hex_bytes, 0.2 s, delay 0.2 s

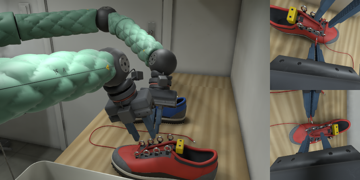R 20 347 529, 37 92 9, 91 -34 -25, 36. L 53 379 603, -15 83 -53, -96 0 27, 4. Base. Camera 467, 0 38 92, 100 1 0

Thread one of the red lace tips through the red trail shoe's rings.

7F97FF7FE800800800AB4806802804800800800FF7800800800
